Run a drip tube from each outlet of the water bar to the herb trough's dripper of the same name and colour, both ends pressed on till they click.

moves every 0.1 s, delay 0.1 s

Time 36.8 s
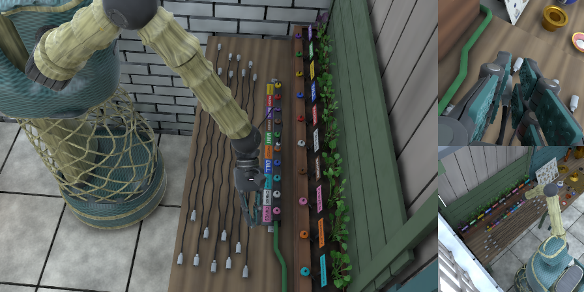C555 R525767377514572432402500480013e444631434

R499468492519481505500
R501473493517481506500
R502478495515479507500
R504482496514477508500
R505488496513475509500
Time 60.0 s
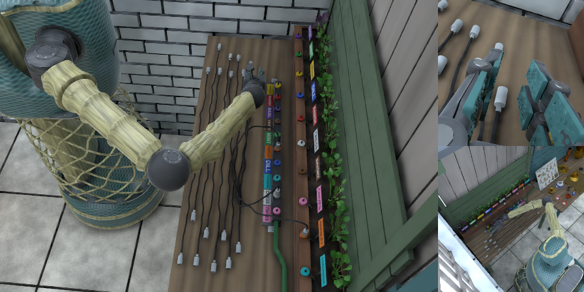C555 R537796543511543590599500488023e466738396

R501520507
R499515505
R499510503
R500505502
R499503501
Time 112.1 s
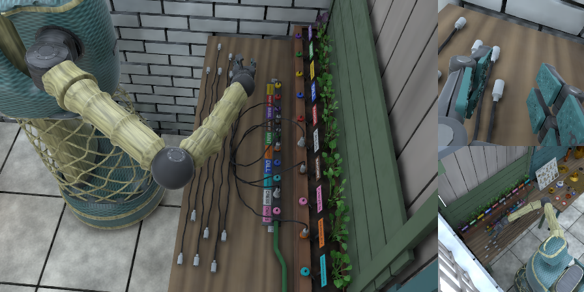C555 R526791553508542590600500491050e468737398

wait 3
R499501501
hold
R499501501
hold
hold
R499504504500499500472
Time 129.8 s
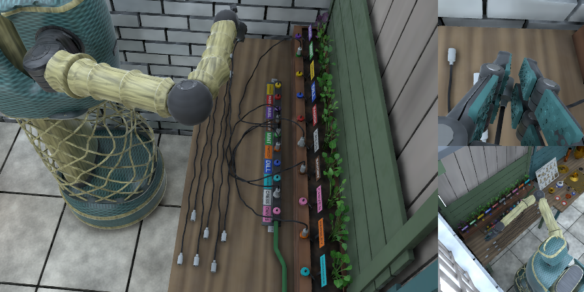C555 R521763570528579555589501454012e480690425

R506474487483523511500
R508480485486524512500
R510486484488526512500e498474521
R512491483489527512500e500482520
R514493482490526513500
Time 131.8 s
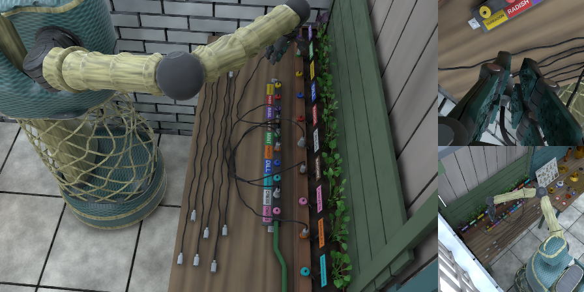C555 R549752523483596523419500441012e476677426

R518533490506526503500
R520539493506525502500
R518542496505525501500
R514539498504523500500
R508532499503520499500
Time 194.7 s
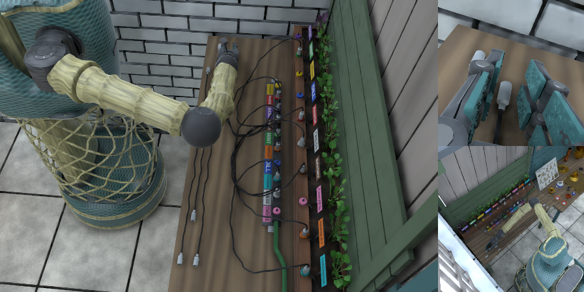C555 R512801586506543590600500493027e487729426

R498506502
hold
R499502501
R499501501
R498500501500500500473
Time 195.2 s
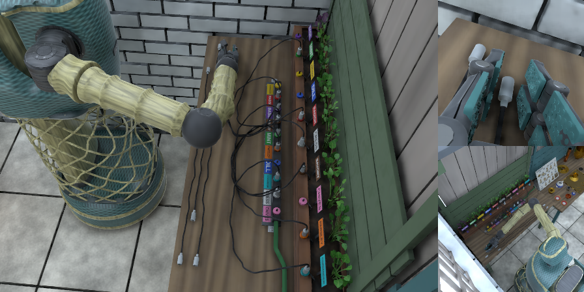C555 R512803586506543590600500493027e487731427

hold
hold
hold
hold
hold
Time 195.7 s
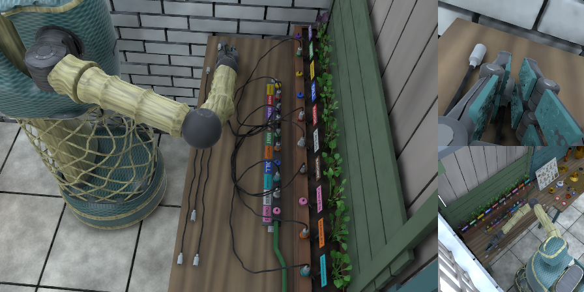C555 R511803586506543590600500493012e487731426

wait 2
R499497501
R499491500
R498482498500501500500
R498476498499501500500
R498477500497502500500
R498481501496503501500
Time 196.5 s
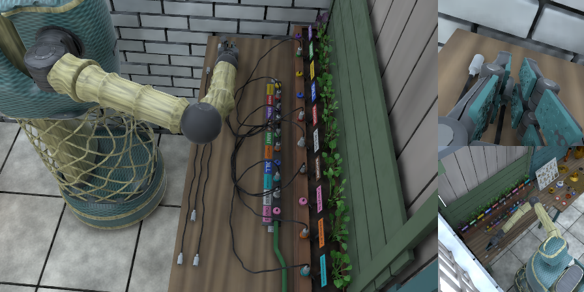C555 R512796585507543590600500492012e487722426

R498483502495504501500e500439522
R499483502495504500500e497443523
R499483501495504500500e494444524
R499483503493505501500
R500482505492506502500
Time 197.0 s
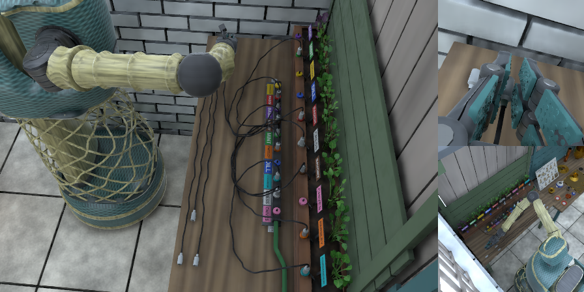C555 R511786585513549586599500485012e486687440

R500481505491507502500
R500480504491508502500
R500480504490508502500
R500477506489510503500
R501473507487512504500
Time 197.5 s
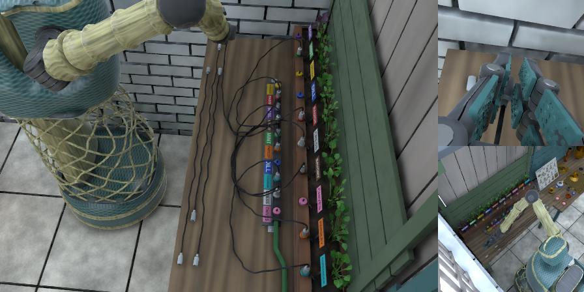C555 R512774586522565573595501470012e471644472

R501469508486513505500
R504467509484515507500
R508466510482519510500e453464550
R510471509483523511500e467479540
R514478507485525511500e485493528
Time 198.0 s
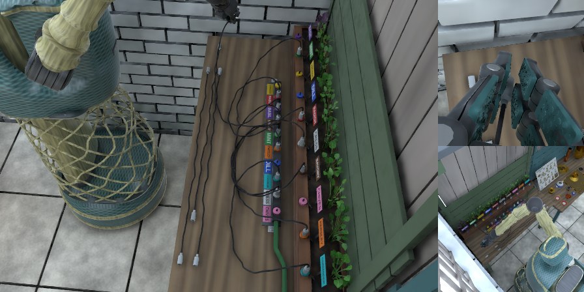C555 R514756591529585543582501442012e445622501

R518485505488527512500e503505517
R520490504490527512500e518515507
R521492503491527512500e530523498
R521492503492527513500e537529492
R520493501494527514500e541535488
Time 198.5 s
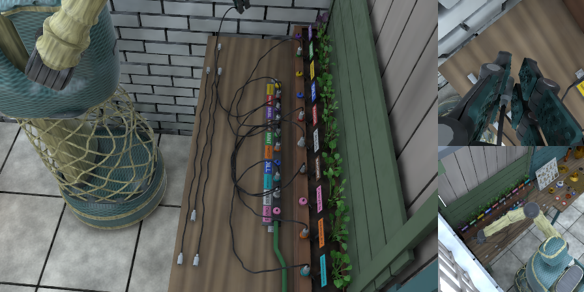C555 R525749593521597510543500409012e455630505

R520494500496527515500e543539484
R523495499498527514500e543544482
R526496497499527513500e542547481
R529499496500528512500e536546485
R533502495501529510500e531544488
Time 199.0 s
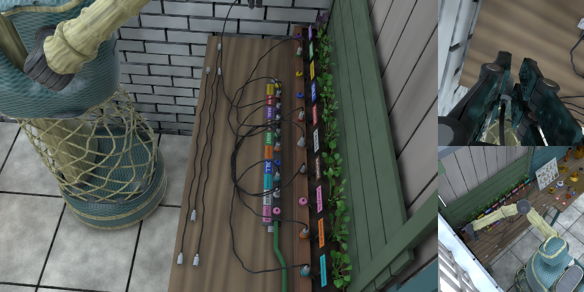C555 R536745592498600500497500400012e473648499

R536504495503529509500e529544488
R538505495504530507500e524540491
R539506494504530506500e521539491
R538505494504530506500e518537492
R537506494505530505500e514531492
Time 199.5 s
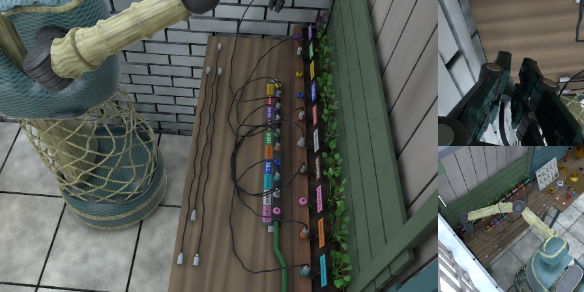C555 R559746588483598513439500421012e489674494

R535508495506530504500e513530489
R533510496507530503500e511526488
R532514498507530503500e509528486
R527518500507529502500e509526484
R522521501506529501500
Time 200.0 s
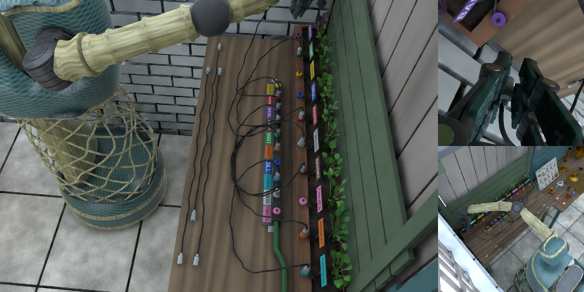C555 R579752585487593534406499467012e494689488

R515521501505525499500
R507520502503521499500
R502515502502515499500
R499511502501509499500
R498506501500504499500
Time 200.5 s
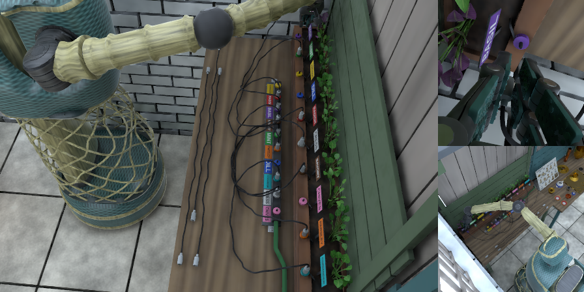C555 R585761585501591542400499504012e495689483

hold
hold
hold
hold
hold
R497506500
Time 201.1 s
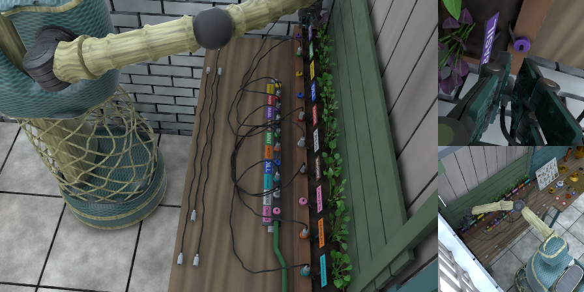C555 R585763585503591542400500508012e494689482

R496512499
R495518497501500500500
R494521496
R494520497501500500500
R495516499501500500500
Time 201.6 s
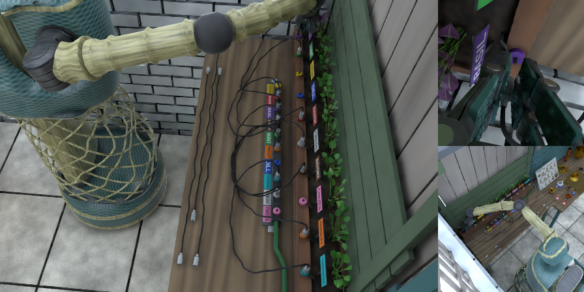C555 R583770584503590543400500508012e495691479

R497512500
R499510501
R499511501499500500500
R499512501498500500500
R499515501497500500500
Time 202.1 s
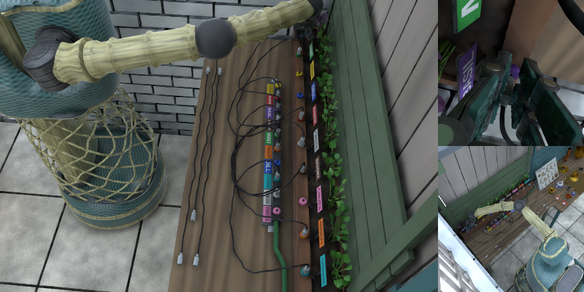C555 R582776583503590544400500508012e496694478

R499519501496500501500
R499521501495500501500
R499521501
hold
R499519501
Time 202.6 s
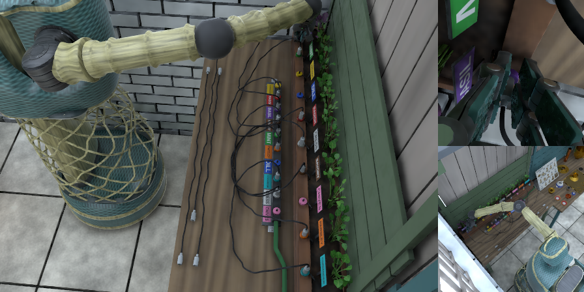C555 R582778583505590543400501508012e496695478

R499513501497500502500
R499506501499500501500
R499502501500500501500
R499498501
R499497501500500500500
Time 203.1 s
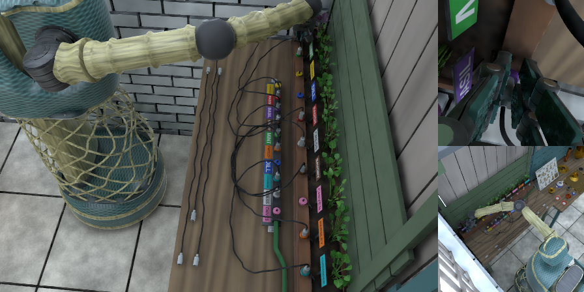C555 R582778583504590544400500508012e496695478

hold
R499497501501500500500
hold
hold
R499499501
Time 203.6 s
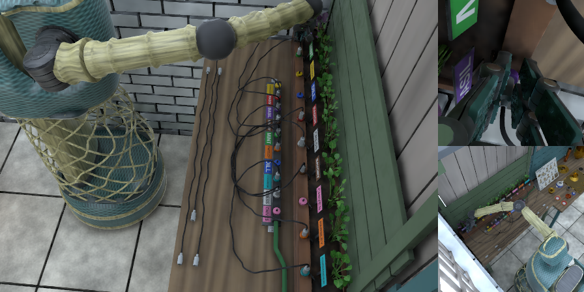C555 R582778583503590543400500508012e496695478

R499500501501500500514
hold
hold
hold
R499501500
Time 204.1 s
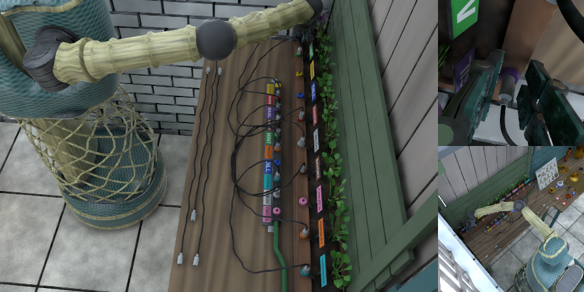C555 R582778583503590544400499508027e496695478

R499497499
R498491496500500499510
R497483491499500499500
R494476485498500500519
R488470477497500501500
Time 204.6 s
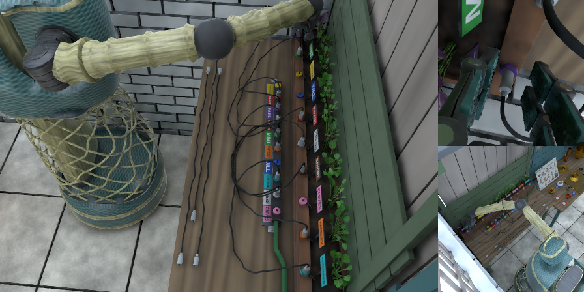C555 R581771579504590543400500508049e494689473

R482467469495501501500
R476469461493501501500
R471474455491500501500
R469482452491500501500e477464469
R467488450491500502500e476467469
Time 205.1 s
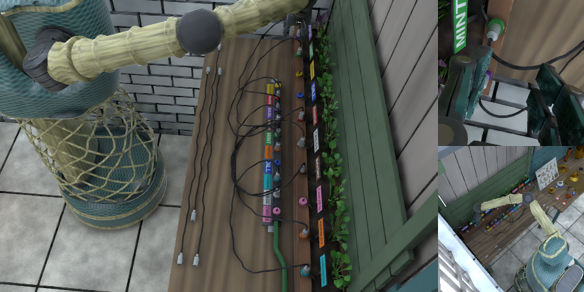C555 R570756559504594533400501509050e486673460

R466492449490500502500e477473468
R466496448490500502500e476476468
R466498447490500502500e475478470
R466498447490501502500e474480470
R466498447490501502500
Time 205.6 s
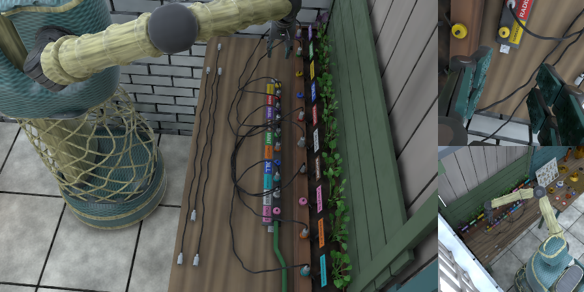C555 R550753527502599515401500511050e469654439

R466498447490500502500
R466498447490500502500
R466498447490500502500
R466498447490500502500
R466498447489501502500
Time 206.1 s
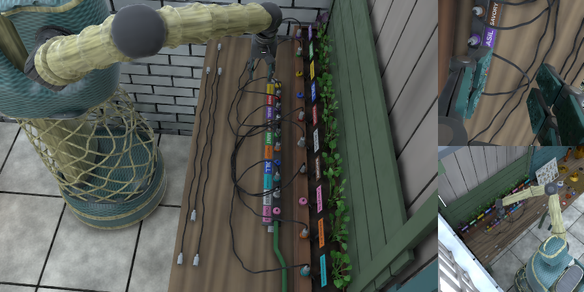C555 R534752500500600500401500511050e456646427

R467498448490501502500
R468499447490500502500
R469502446489500502500e472494478
R471504446488501502500e475496480
R475507445488501502500e478497483
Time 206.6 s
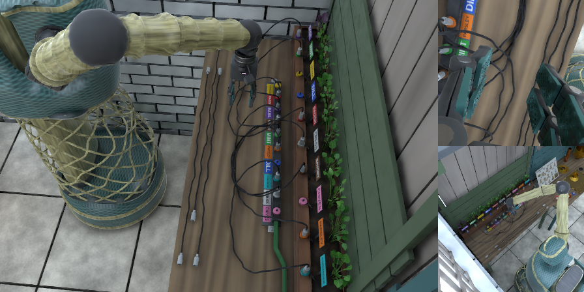C555 R517752470498598482401500512050e438639414

R477509444488500502500
R477511443487500502500
R477511444487500502500
R478511444487501502500
R478512443487501502500e487502489
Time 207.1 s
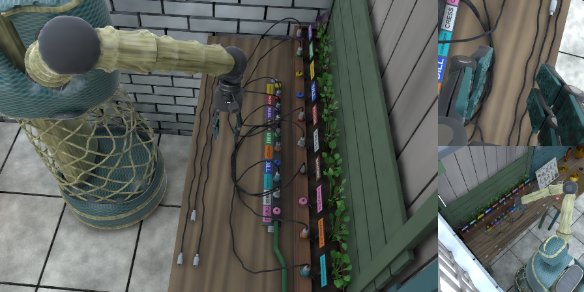C555 R505757439495592461401500513050e426637406

R478511444488500502500e488503488
R478512443488500502500e489502490
R478512443487500502500e491502492
R478512444487500502500e494504493
R479513445487501502500e498504495
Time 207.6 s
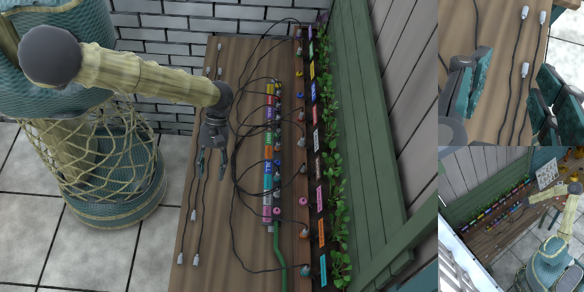C555 R494763408492581442401500513050e418638400

R480516446486501502500e504506497
R484522451485500502500
R488527456484500502500
R492532460483500502500
R495536464483500502500
